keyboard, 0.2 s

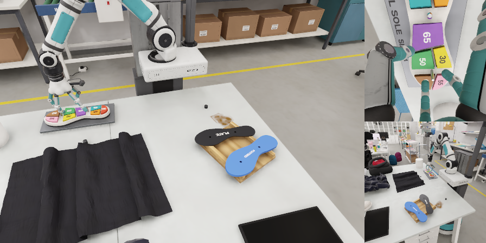R -553 680 886, 0 100 0, -69 0 -73, 70, tips 0 -43 147, 112 -37 130, 25 35 147, -25 34 147, -111 -36 131. Base. Camera 765, 1 66 75, 100 -2 0

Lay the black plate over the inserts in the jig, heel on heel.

> d24 r17 s10 q2 z20 thumb 0 -7 0 middle 4 6 0 ring -4 6 0 little -1 -1 -1
